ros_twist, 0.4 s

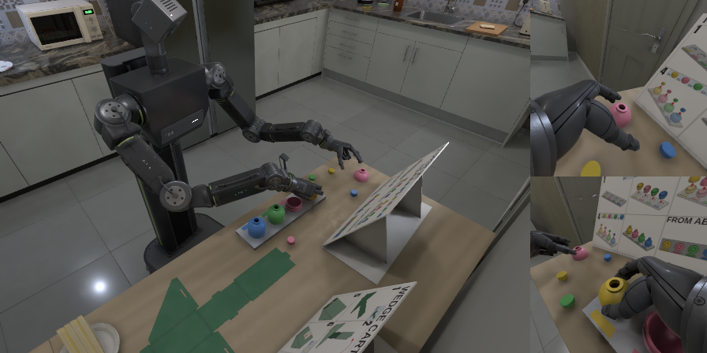R 573 168 55, -15 68 -72, 98 20 -1, 50, tips 14 9 105, 20 70 105, 5 73 105, -8 36 47, -18 35 43. L 634 374 69, 74 -32 -59, -40 -92 0, 75, tips 13 5 104, 20 -81 107, 5 -84 105, -9 -34 55, -18 -32 50. Base. Camera 938 -578 796, -46 61 -65, 79 61 0

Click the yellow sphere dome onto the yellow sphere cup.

right_twist: {linear: {x: -0.002, y: 0.001, z: -0.024}, angular: {x: 0.00, y: 0.00, z: 0.00}}
right_gripper: {position: 0.034}
right_thumb: {thumb_x: 0.002, thumb_y: 0.013, thumb_z: -0.011}
right_index: {index_x: -0.002, index_y: -0.010, index_z: -0.004}
right_middle: {middle_x: -0.001, middle_y: -0.012, middle_z: -0.005}
right_ring: {ring_x: 0.000, ring_y: 0.000, ring_z: -0.003}
right_little: {little_x: 0.000, little_y: 0.000, little_z: 0.000}
left_twist: {linear: {x: -0.001, y: -0.001, z: 0.001}, angular: {x: 0.00, y: 0.00, z: 0.00}}
left_gripper: {position: 0.076}
left_thumb: {thumb_x: 0.000, thumb_y: 0.000, thumb_z: 0.000}
left_index: {index_x: 0.000, index_y: 0.000, index_z: 0.000}
left_middle: {middle_x: 0.000, middle_y: 0.000, middle_z: 0.000}
left_ring: {ring_x: 0.000, ring_y: 0.000, ring_z: 0.000}
left_little: {little_x: 0.000, little_y: 0.000, little_z: 0.000}
cmd_vel: {linear: {x: 0.000, y: 0.000}, angular: {z: 0.000}}
